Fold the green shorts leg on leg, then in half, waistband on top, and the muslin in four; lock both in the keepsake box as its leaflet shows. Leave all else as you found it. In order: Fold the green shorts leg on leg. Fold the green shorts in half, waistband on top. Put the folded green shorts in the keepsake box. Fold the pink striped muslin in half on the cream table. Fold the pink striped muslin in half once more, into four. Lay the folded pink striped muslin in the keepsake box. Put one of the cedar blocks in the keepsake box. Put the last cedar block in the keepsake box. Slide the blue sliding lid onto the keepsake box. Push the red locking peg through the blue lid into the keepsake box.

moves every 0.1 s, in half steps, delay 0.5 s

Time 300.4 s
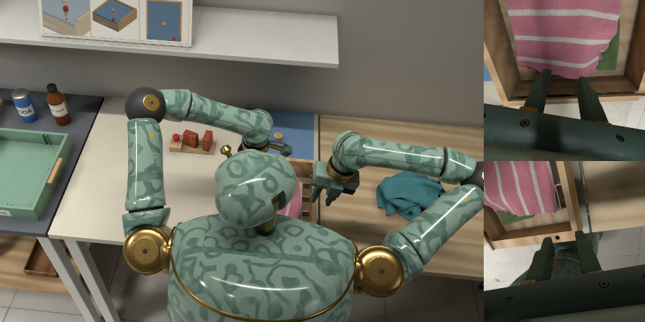C550 R551761436480598502597521489029e632709414 L508775464500600500465500406035e445690450

L500556498500494500500
L500536500502496500500
L500512500
hold
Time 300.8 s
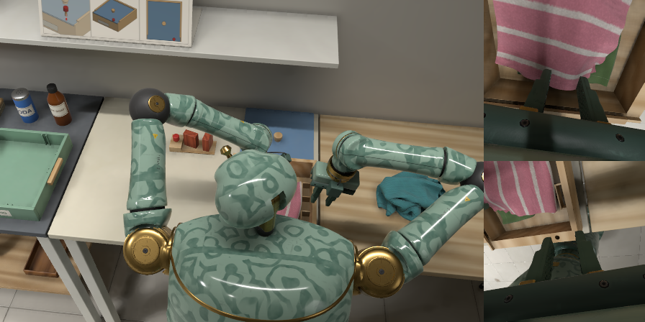C550 R551761436480598502597521489029e632709414 L508784461499600500483500401035e447692452

hold
L500504500
L500508500
L500508498
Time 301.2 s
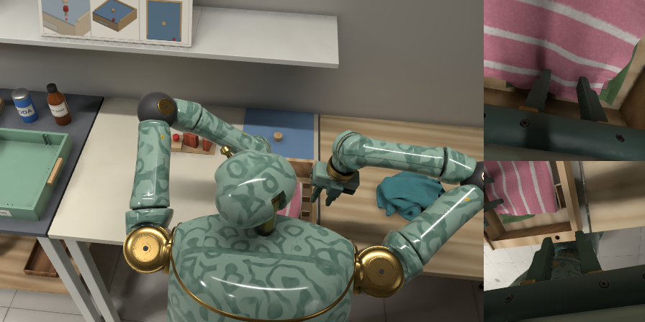C550 R551761436480598503597521489029e632709414 L508795461500600500489500401035e450698455

hold
hold
hold
hold
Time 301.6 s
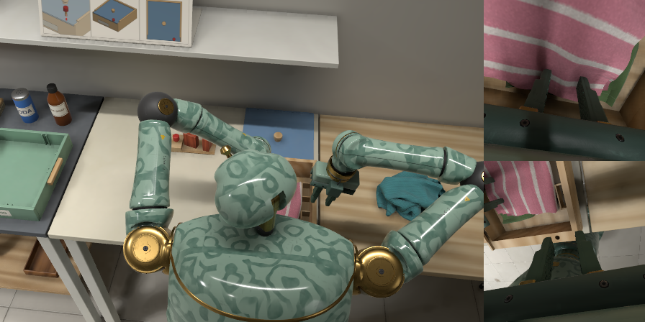C550 R551761436480598503597521489029e632709414 L508795461500600500489500401035e450698455

L500504500
L500508500
hold
hold
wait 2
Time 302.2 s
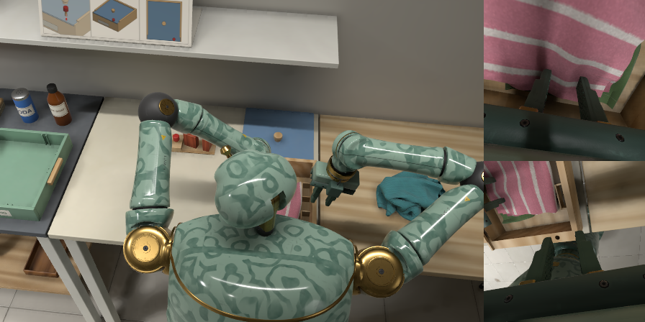C550 R551761436480598503597521489029e632709414 L508796461500600501489501401035e450698455

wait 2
L499482496
L497458496
L498444498
L498438500498500500503
L497438504
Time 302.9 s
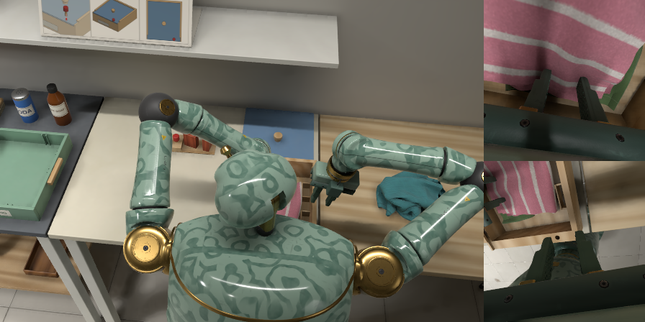C550 R551761436480598503597521489029e632709414 L508797461500600501489501401036e450699455

L492436513500500500503
L479434525
L471436538500500500504e453496492
L464450549
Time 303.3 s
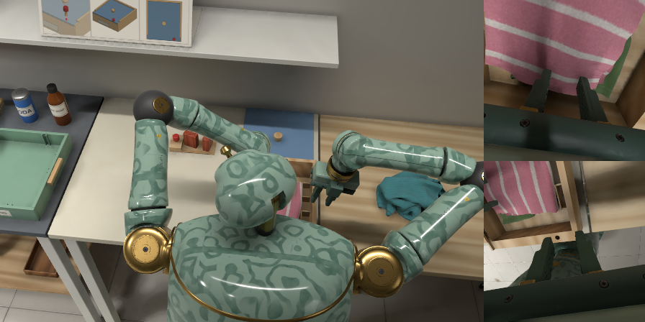C550 R551761436480598503597521489029e632709414 L507788461500600500489500401037e448695453

L459466556500500502504
L456476560
L456484560500500500504
L452490565e467528508
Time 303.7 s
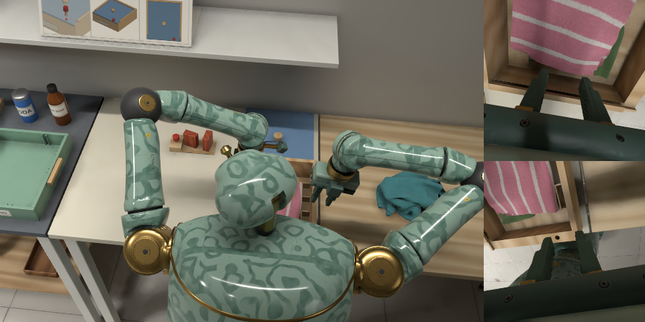C550 R551761436480598503597521489029e632709414 L505774465500600500489500401045e442690449

L449494569500500500504e469536512
L449496569e477532511
L451496569500500502503e487526510
L454496565
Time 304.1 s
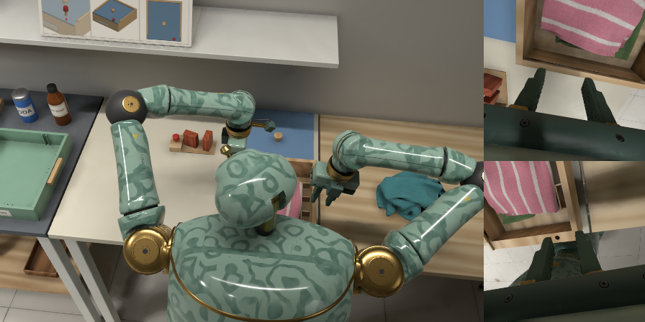C550 R551761436480598503597521489029e632709414 L496767477500600500488500401053e434691449

L458500564
L464508561
L469514559502500500503
L475518554
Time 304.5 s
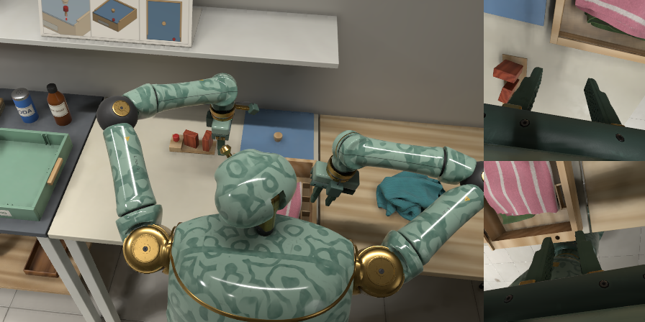C550 R551761436480598503597521489029e632709414 L485766491500600499488499401060e427698451

L500498500500500500500
hold
L500500500
hold
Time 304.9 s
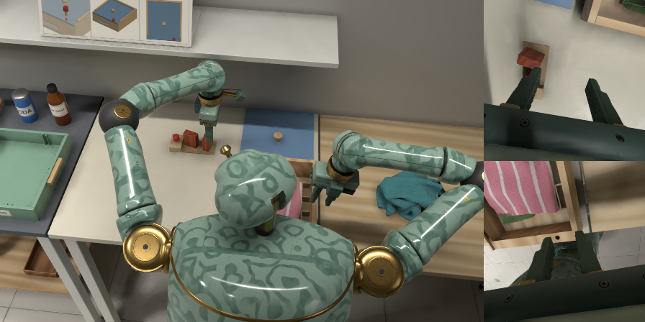C550 R551761436480598503597521489029e632709414 L477767505500600499488499401063e427703453

hold
L499518494502504500500
L497536492502506500500
L491548495502508500500
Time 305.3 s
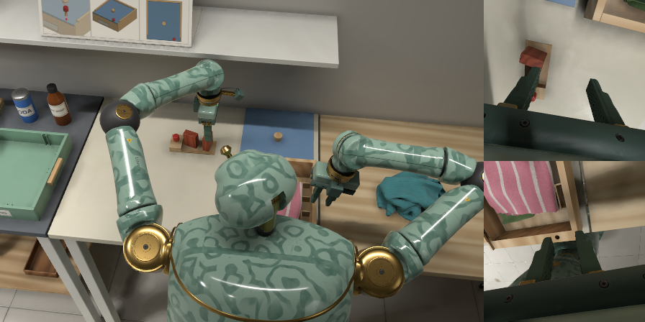C550 R551761436480598503597521489029e632709414 L476767505500600499488499401063e427704454

L490548503500510500500
L489544522500512502500
L487538540500514500500
L488530550500512500500
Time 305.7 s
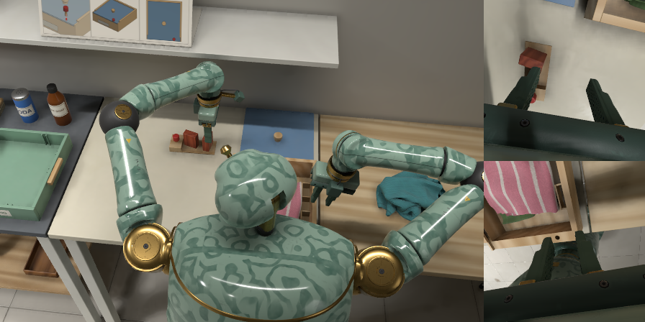C550 R551761436480598503597521489029e632709414 L476770505500600500487500401063e427705454

L490524550500510500500
L494514547502506500500
L495508541502506500500
L497502525
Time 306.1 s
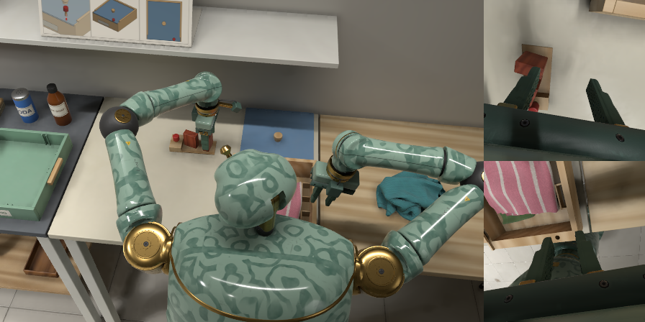C550 R551761436480598503597521489029e632709414 L474779507500600500479500402063e425711456

L499498508
hold
hold
L500510500500500500497
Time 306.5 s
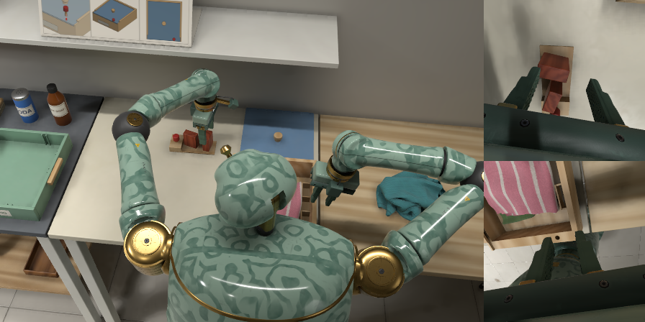C550 R551761436480598503597521489029e632709414 L472784518500600500473500404063e431718459

L500520502500500500495
L500526502
L500526502e504508501
L498526500
